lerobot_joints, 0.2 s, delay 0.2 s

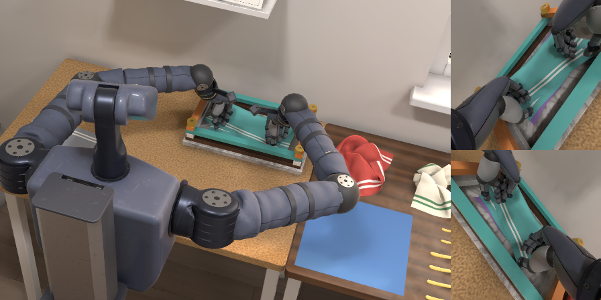R joints 77 52 -77 89 -103 63 -164, 609 -255 819, -14 0 -99, 92 37 -13, 13, tips 15 33 125, 21 61 125, 4 61 125, -13 62 122, -28 64 109. L joints 86 3 -89 63 69 -64 43, 637 -87 818, -14 0 -99, -92 38 13, 13, tips 15 -33 124, 21 -61 125, 4 -60 125, -13 -62 122, -28 -63 109. Torso joints 559. Base. Camera -839 -427 2144, 71 15 -69, 28 -96 8
{"right_j1.pos": 77.0, "right_j2.pos": 52.1, "right_j3.pos": -77.0, "right_j4.pos": 89.3, "right_j5.pos": -103.3, "right_j6.pos": 63.1, "right_j7.pos": -163.5, "right_grip.pos": 13, "right_thumb_x.pos": 14.9, "right_thumb_y.pos": 32.9, "right_thumb_z.pos": 124.7, "right_index_x.pos": 21.0, "right_index_y.pos": 60.5, "right_index_z.pos": 125.0, "right_middle_x.pos": 4.1, "right_middle_y.pos": 60.7, "right_middle_z.pos": 125.0, "right_ring_x.pos": -12.5, "right_ring_y.pos": 61.5, "right_ring_z.pos": 121.8, "right_little_x.pos": -27.6, "right_little_y.pos": 63.6, "right_little_z.pos": 109.1, "left_j1.pos": 85.5, "left_j2.pos": 3.2, "left_j3.pos": -89.2, "left_j4.pos": 62.7, "left_j5.pos": 68.5, "left_j6.pos": -63.7, "left_j7.pos": 42.7, "left_grip.pos": 13, "left_thumb_x.pos": 14.8, "left_thumb_y.pos": -32.8, "left_thumb_z.pos": 124.1, "left_index_x.pos": 20.9, "left_index_y.pos": -60.8, "left_index_z.pos": 125.2, "left_middle_x.pos": 3.8, "left_middle_y.pos": -60.4, "left_middle_z.pos": 124.9, "left_ring_x.pos": -12.6, "left_ring_y.pos": -61.6, "left_ring_z.pos": 121.6, "left_little_x.pos": -27.9, "left_little_y.pos": -63.3, "left_little_z.pos": 108.9, "t1.pos": 558.6, "forward.pos": 0.0, "left.pos": 0.0, "turn_left.pos": 0.0}

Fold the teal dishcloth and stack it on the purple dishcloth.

{"right_j1.pos": 76.9, "right_j2.pos": 52.1, "right_j3.pos": -76.9, "right_j4.pos": 88.6, "right_j5.pos": -103.0, "right_j6.pos": 63.0, "right_j7.pos": -164.3, "right_grip.pos": 13, "right_thumb_x.pos": 15.4, "right_thumb_y.pos": 32.9, "right_thumb_z.pos": 123.9, "right_index_x.pos": 21.0, "right_index_y.pos": 60.6, "right_index_z.pos": 125.0, "right_middle_x.pos": 4.1, "right_middle_y.pos": 60.8, "right_middle_z.pos": 125.1, "right_ring_x.pos": -12.5, "right_ring_y.pos": 61.5, "right_ring_z.pos": 121.8, "right_little_x.pos": -27.5, "right_little_y.pos": 63.6, "right_little_z.pos": 109.1, "left_j1.pos": 85.4, "left_j2.pos": 2.8, "left_j3.pos": -89.3, "left_j4.pos": 62.6, "left_j5.pos": 68.4, "left_j6.pos": -63.8, "left_j7.pos": 42.9, "left_grip.pos": 14, "left_thumb_x.pos": 15.2, "left_thumb_y.pos": -33.0, "left_thumb_z.pos": 123.9, "left_index_x.pos": 20.9, "left_index_y.pos": -60.6, "left_index_z.pos": 126.0, "left_middle_x.pos": 4.8, "left_middle_y.pos": -61.4, "left_middle_z.pos": 125.9, "left_ring_x.pos": -12.6, "left_ring_y.pos": -61.2, "left_ring_z.pos": 121.6, "left_little_x.pos": -27.8, "left_little_y.pos": -63.0, "left_little_z.pos": 108.9, "t1.pos": 558.5, "forward.pos": 0.1, "left.pos": 0.0, "turn_left.pos": 0.0}
